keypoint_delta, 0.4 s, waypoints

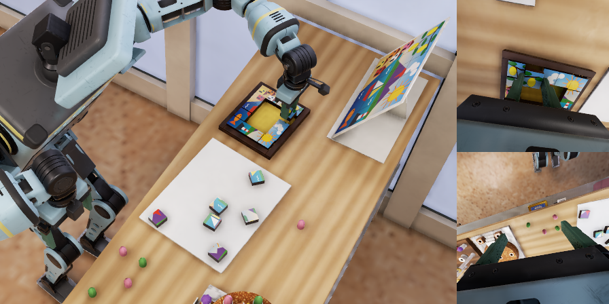R -291 1356 753, 0 100 0, 57 0 82, 110. L 248 1521 1235, -1 100 0, -58 -1 -81, 35. Base. Camera 1579, 4 81 58, 100 -5 0

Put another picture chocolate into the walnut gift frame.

L501516499502500505497500497 B500500500
